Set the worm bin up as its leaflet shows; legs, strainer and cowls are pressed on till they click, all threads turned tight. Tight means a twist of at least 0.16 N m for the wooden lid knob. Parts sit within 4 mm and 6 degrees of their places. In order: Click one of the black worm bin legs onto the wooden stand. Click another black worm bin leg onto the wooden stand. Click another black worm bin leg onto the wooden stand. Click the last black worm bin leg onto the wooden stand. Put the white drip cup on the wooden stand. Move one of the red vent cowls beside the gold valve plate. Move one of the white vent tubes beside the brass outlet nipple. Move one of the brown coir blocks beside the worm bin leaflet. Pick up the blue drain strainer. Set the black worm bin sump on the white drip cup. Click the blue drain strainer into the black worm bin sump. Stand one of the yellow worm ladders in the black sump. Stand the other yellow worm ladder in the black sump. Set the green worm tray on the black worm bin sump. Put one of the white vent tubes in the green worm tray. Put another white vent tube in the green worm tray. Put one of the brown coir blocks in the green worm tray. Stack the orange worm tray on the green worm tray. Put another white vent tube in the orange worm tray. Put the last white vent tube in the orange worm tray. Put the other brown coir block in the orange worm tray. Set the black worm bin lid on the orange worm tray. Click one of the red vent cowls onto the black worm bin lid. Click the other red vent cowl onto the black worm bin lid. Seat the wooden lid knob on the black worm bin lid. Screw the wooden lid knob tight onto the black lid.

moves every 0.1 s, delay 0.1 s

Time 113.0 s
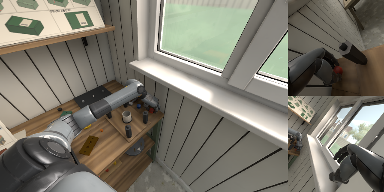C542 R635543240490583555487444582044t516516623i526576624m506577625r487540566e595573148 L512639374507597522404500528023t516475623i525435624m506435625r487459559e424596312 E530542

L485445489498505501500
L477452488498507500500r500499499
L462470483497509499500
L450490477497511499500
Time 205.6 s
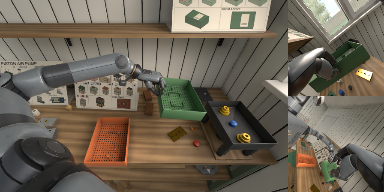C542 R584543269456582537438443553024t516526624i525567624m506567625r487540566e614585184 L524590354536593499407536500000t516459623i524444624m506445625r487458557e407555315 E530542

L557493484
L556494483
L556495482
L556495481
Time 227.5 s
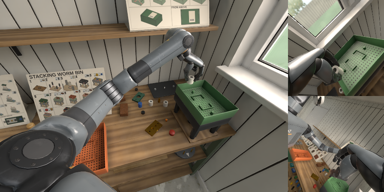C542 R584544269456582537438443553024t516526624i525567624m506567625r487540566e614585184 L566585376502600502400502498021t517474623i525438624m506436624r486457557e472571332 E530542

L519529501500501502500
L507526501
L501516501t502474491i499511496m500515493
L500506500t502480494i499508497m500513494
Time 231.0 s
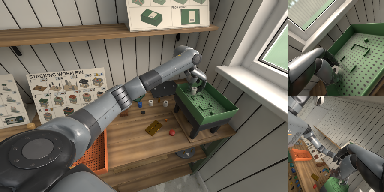C542 R584544269456582537438443553024t516526624i525567624m506567625r487540566e614585184 L571603377500600502400500499021t516475623i525438624m506436624r486457557e477576330 E530542

Lt500501500i500499500m500499500
Lt500501500i500498500m500499500
Lt500501500i500498500m500498500
L500497500t500502500i500497500m500498500
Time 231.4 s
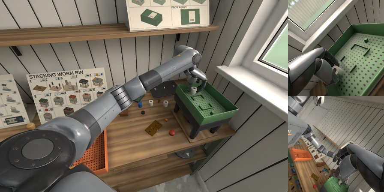C542 R584544269456582537438443553024t516526624i525567624m506567625r487540566e614585184 L571603377500600502400500499026t516478624i525436624m506434625r486457557e476576330 E530542

L499486501t500508500i501490500m500490500r500502504
L496474502500498500500t501511500i501486500m500487500r500503506
L484469508500490500500t501507500i501488500r500502507
L469471515499482500500r500501505
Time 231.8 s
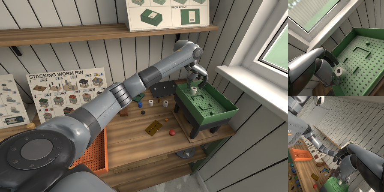C542 R584544269456582537438443553024t516526624i525567624m506567625r487540566e614585184 L568594379500600502400500493048t517487624i526423624m506421625r487459562e474573331 E530542

L457482521499475500500r500500504
L452494524499472500500
L452506524499472500500
L455515523499473500500
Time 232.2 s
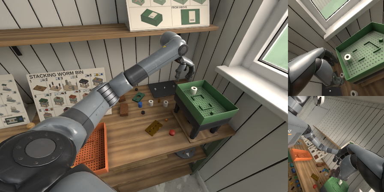C542 R584543269456582537438443553024t516526624i525567624m506567625r487540566e614585184 L549590388500600501411500455050t517487624i527420624m506420625r487459566e460577332 E530542

L470533515499482500500
L485549507499491500500
L495557502
L500558501
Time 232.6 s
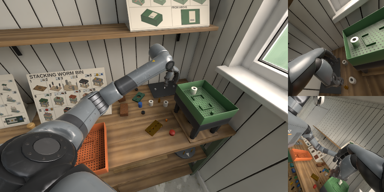C542 R584544269456582537438443553024t516526624i525567624m506567625r487540566e614585184 L540608393500600499420499439050t517487624i527420624m506420625r487459566e452586328 E530542

L501554500501500500500
L500547499
L500536499
L499526500
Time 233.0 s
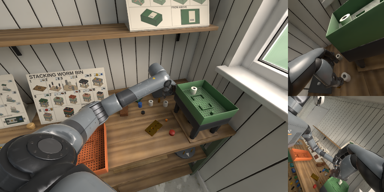C542 R584544269456582537438443553024t516526624i525567624m506567625r487540566e614585184 L540629393500600500420500439050t517487624i527420624m506420625r487459566e452593323 E530542

L500514500
hold
hold
hold
hold
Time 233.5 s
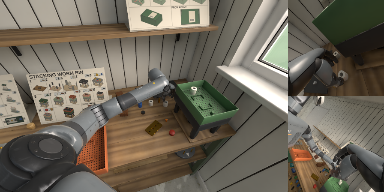C542 R584544269456582537438443553024t516526624i525567624m506567625r487540566e614585184 L540632393500600500420500439050t517487624i527420624m506420625r487459566e452594323 E530542

L498514502t500496500i500503500m500503500
L497528503t500494500i500505500m500505500
L497531503m500505500
L499523502500500499500t500496500i500505500m500505500
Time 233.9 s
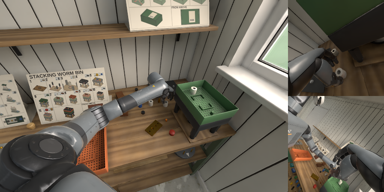C542 R584544269456582537438443553024t516526624i525567624m506567625r487540566e614585184 L539641394500600500420500439041t517482624i526425624m506424625r487459566e452596321 E530542

L499516500t500496500i500504500m500505500
L499508500t500496500i500504500m500505500
L500503500t500496500i500504500m500505500
Lt500496500i500504500m500505500
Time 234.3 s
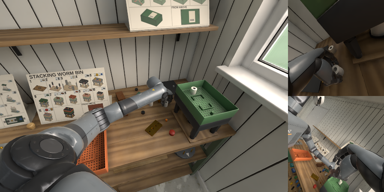C542 R584544269456582537438443553024t516526624i525567624m506567625r487540566e614585184 L539646394500600500420500440031t517478624i526430624m506431625r487459566e453598320 E530542

Lt500496500i500504500m500505500
Lt500495500i500504500m500505500
Lt500501500i500504500m500500499
Lt500498499i500500499m500501499
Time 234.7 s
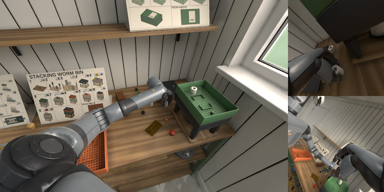C542 R584544269456582537438443553024t516526624i525567624m506567625r487540566e614585184 L539646394500600500420500439026t517476624i525434625m506434625r487459566e453598320 E530542

Lt501486497i500504499m500507498r500500499
Lt502475492i499509497m500511496r500500497
L500497500t502477494m500511496
L500485500i499511497m500512496r500500497
